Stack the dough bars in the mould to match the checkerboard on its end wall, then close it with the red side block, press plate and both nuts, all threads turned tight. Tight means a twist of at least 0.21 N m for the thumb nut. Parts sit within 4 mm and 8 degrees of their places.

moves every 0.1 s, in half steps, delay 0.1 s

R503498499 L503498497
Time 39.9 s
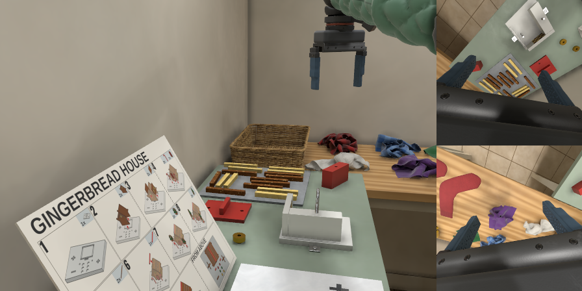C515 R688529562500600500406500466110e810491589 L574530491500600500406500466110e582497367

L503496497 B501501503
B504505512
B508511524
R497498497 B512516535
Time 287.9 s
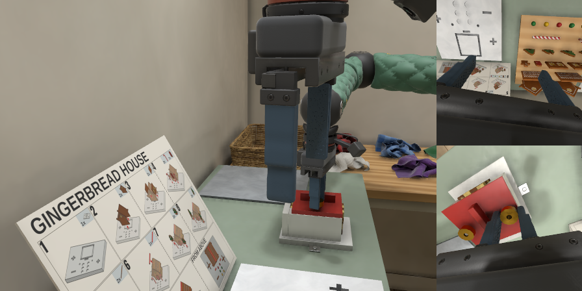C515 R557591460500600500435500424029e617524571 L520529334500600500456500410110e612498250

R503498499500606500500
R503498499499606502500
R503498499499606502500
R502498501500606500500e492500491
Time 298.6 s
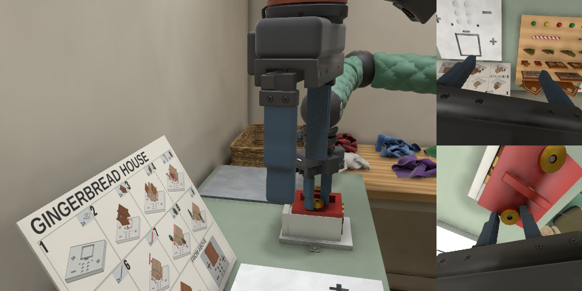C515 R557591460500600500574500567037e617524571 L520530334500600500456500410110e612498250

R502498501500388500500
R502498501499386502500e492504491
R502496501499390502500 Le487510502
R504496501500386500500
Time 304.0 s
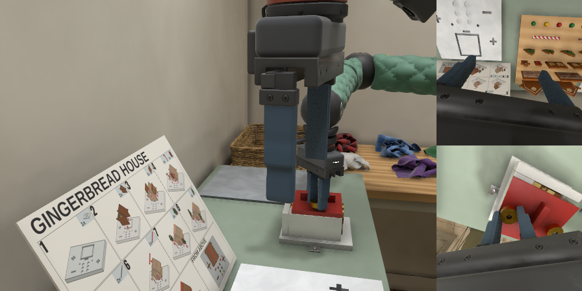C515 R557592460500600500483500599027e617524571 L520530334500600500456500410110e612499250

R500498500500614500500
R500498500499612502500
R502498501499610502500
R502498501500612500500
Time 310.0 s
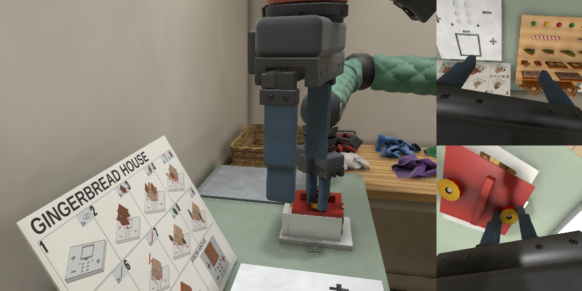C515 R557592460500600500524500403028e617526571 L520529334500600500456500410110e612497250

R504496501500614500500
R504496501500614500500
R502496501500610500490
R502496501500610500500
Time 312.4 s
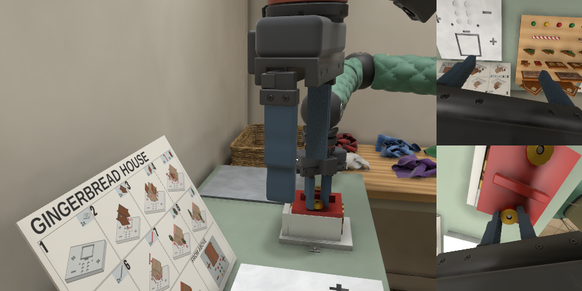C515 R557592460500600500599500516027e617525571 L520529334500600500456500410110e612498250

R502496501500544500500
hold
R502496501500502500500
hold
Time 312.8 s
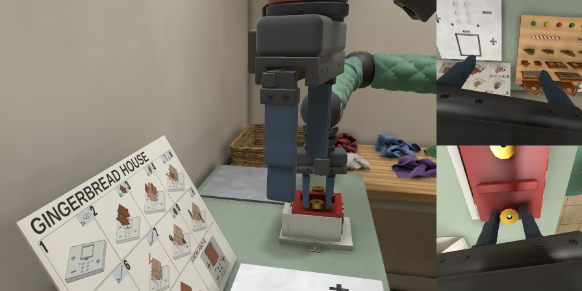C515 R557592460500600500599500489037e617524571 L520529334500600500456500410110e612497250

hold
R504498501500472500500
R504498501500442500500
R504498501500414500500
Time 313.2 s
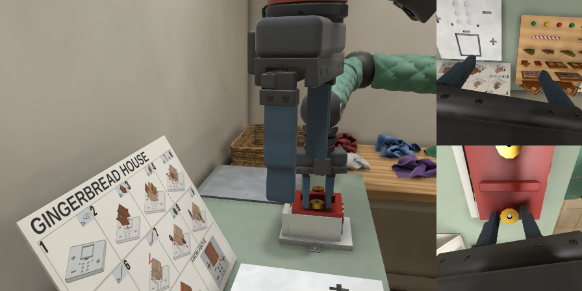C515 R557592460500600500600500508037e617525571 L520529334500600500456500410110e612497250

R502498501500398500500
R502498501499388502500
R502496501499390502500e496500494
R504496501500388500500
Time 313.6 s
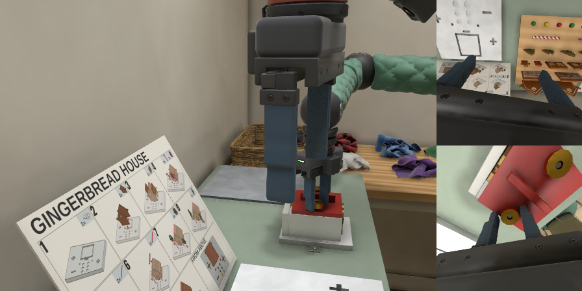C515 R557592460500600500567500574037e617525571 L520529334500600500456500410110e612497250

R504496501500388500500
R502496501500386500500
R502498501499388502500
R502498501499390502500e492502491
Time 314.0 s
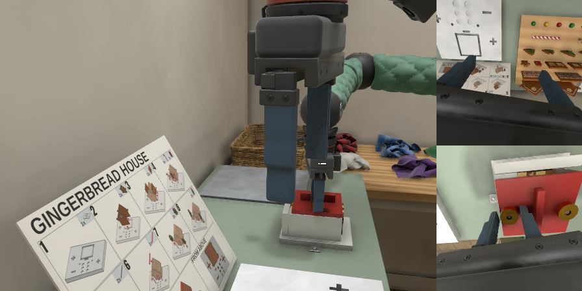C515 R557592460500600500494500600037e617526571 L520529334500600500456500410110e612498250

R504498501500388500500 Le487508502
R504496501502388501500
R504500499500386500500
R500494500500386500500e492500491
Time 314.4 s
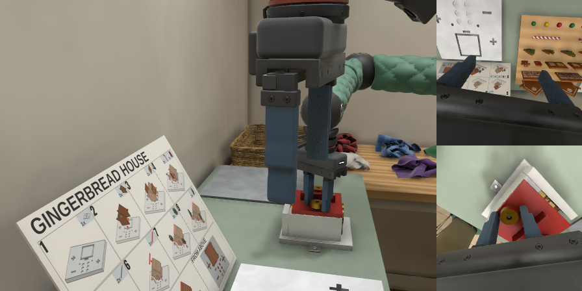C515 R557592460500600500424500565037e617526571 L520529334500600500456500410110e612498250

R502498501500388500500
R504498501500386500500
R504498501500390500500
R502496501500386500500
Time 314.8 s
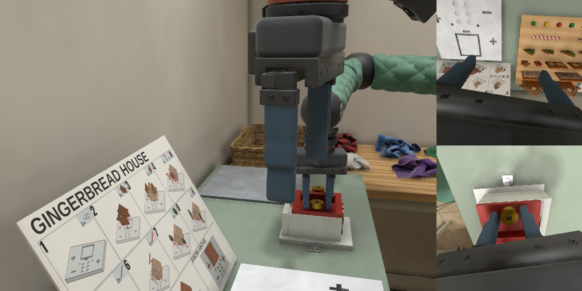C515 R557592460500600500400500490037e617525571 L520529334500600500456500410110e612497250

R502496501500388500500e497502497
R504498501500388500500 Le484518503
R504498501500390500500
R502494501500388500500
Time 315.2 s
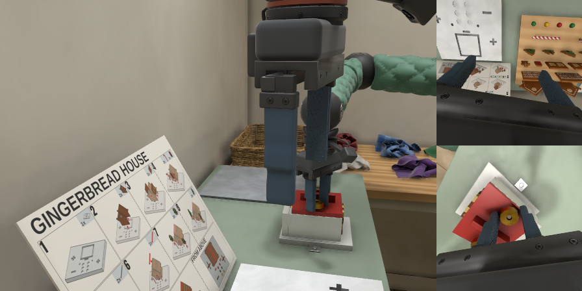C515 R557592460500600500437500422037e617524571 L519529334500600500456500410110e612498250

R504500501500386500500
R502496501500388500500
R502496501500390500500
R502498501500388500500e492502491
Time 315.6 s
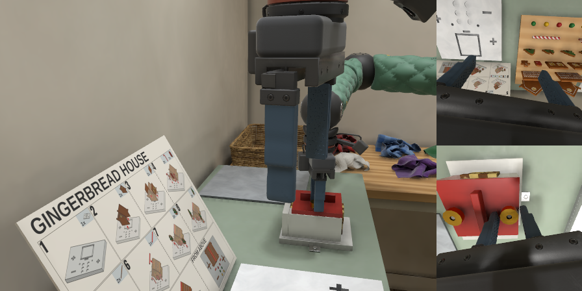C515 R557592460500600500512500401037e617526571 L520529334500600500456500410110e612498250

R502498501500390500500
R504496501500404500500
R504498501500424500500
R502496501500458500500
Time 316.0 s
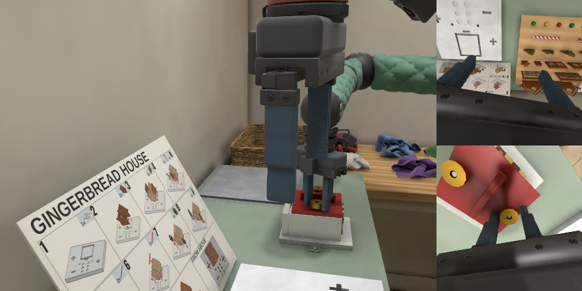C515 R557592460500600500573500431037e617526571 L520529334500600500456500410110e612497250

hold
R502498501499498502500
R504498501499500502483
hold
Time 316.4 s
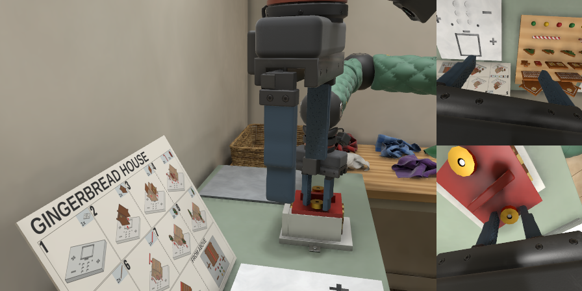C515 R557592460500600500577500436037e617526571 L520530334500600500456500410110e612497250

hold
hold
hold
hold
R502496501500528500500
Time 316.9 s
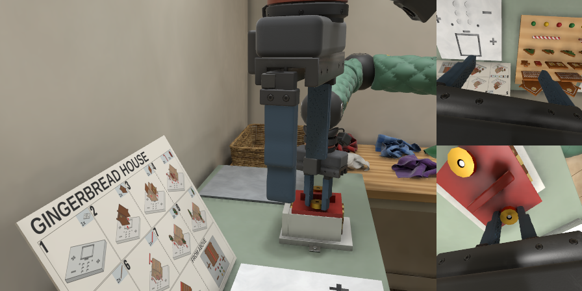C515 R557592460500600500577500436028e617526571 L520529334500600500456500410110e612497250

R502496501500558500500
R502496501500586500500e491500489
R502496501500602500500
R502496501500610500500
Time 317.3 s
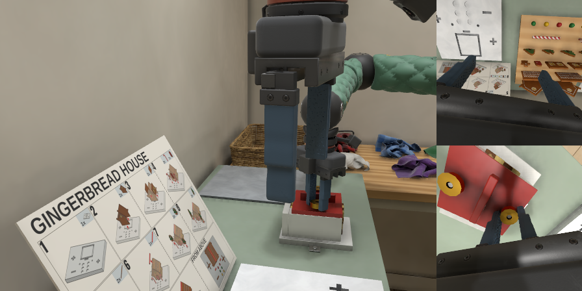C515 R557592460500600500533500406028e617525571 L520529334500600500456500410110e612497250

R502496501500612500500
R502496501499612502500e497502497
R502498501499612502500 Le486512504
R504498499500614500490
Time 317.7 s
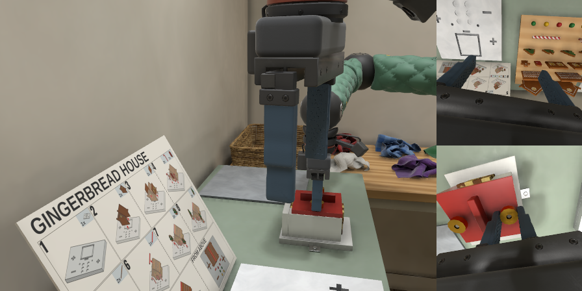C515 R557592460500600500455500411027e617525571 L520530334501600500456501410110e612498250

R504498499500612500500
R503498499500612500500
R503496499498612499500
R503496499498614499500e496504494
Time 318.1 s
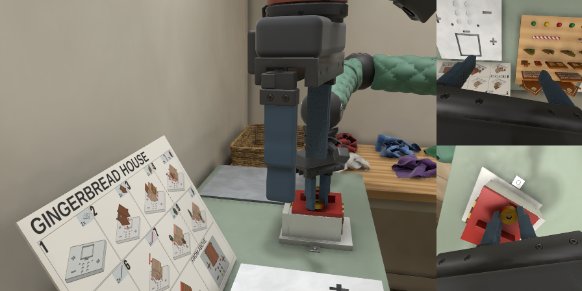C515 R557592460500600500405500470027e617526571 L520529334500600500456500410110e612497250

R503496499500614500500 Le486508504
R503496499500612500500
R503498499499614502500
R503498499499612502500
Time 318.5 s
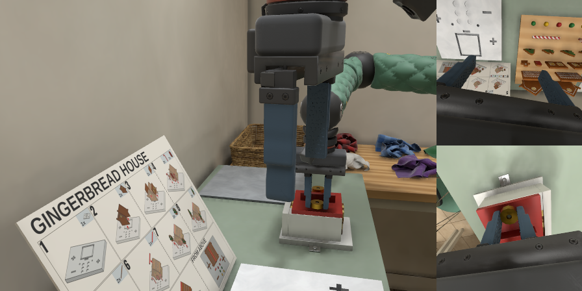C515 R557592460500600500412500547027e617524571 L520529334500600500456500410110e612497250

R501498498499612502500
R501498498499612502500
R501498498499612502500
R500498500499612502500e497502497
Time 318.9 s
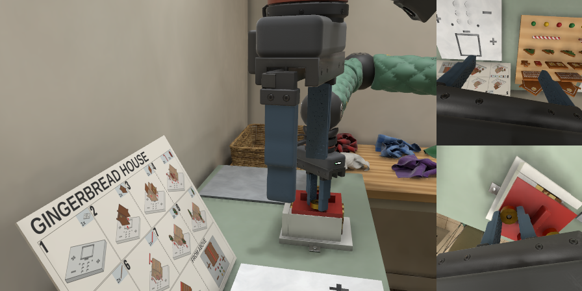C515 R557592460500600500473500596027e617526571 L520529334500600500456500410110e612497250

R500496500499612502500
R500498500499614502500
R504498501500474500500 L504496501
R506498500500428500490
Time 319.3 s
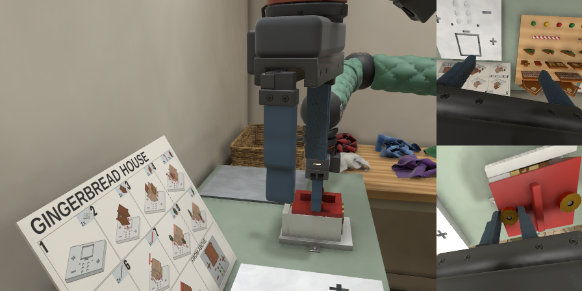C515 R557592460500600500526500596029e617525571 L519530334500600500456500410110e612498250

hold
hold
L504498499
hold
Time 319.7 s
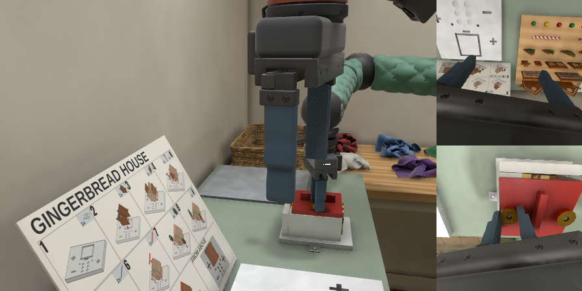C515 R557592460500600500500500600027e617526571 L520530334500600500456500410110e612498250

R502498501500506500490
R502496501500512500500
R502496501500514500500
R502496501500514500500
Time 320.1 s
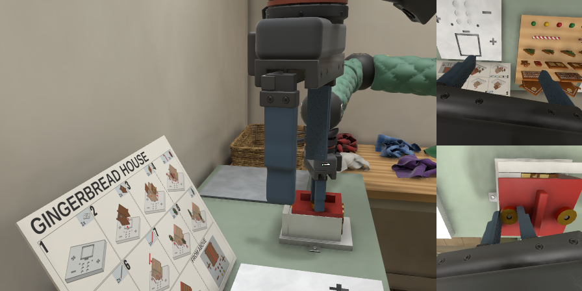C515 R557592460500600500504500600027e617526571 L520530334500600500456500410110e612498250

hold
R504498501500506500500
hold
hold
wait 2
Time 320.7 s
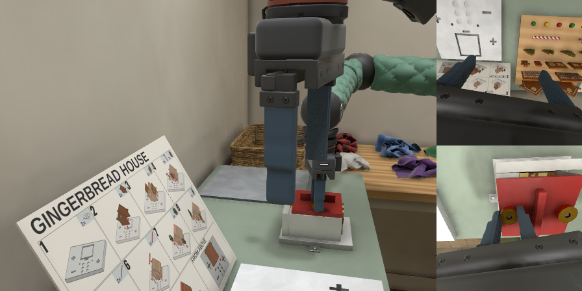C515 R557592460500600500508500600027e617526571 L520530334500600500456500410110e612498250

R504498501500504500515
hold
hold
hold
R502490501
